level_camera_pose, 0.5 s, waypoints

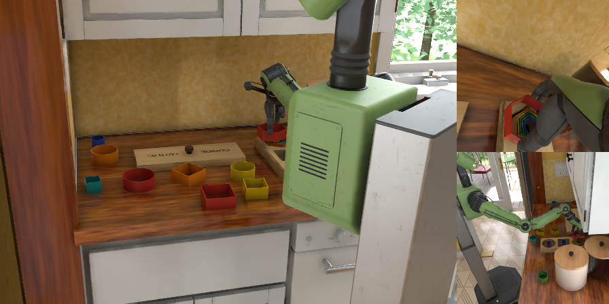R 158 620 1677, 0 100 0, 24 0 97, 80, tips 14 0 124, 24 95 125, 6 95 125, -11 43 55. Base. Camera 710, 1 39 92, 100 -2 0
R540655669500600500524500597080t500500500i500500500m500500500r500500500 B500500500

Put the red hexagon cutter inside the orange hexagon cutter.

R539655669500600500524500597065t501512501i500495501m500493500 B500500489
